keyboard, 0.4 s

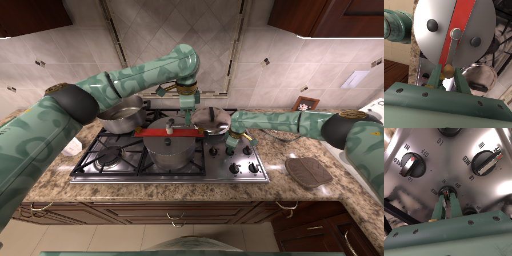R 203 561 401, 0 100 0, -51 0 -86, 13. L -18 333 388, 0 100 0, -8 0 100, 31. Base. Head 0 45. Camera 596, 0 71 71, 100 0 0

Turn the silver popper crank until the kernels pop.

R> x13 L> a24 f1 s56 e46
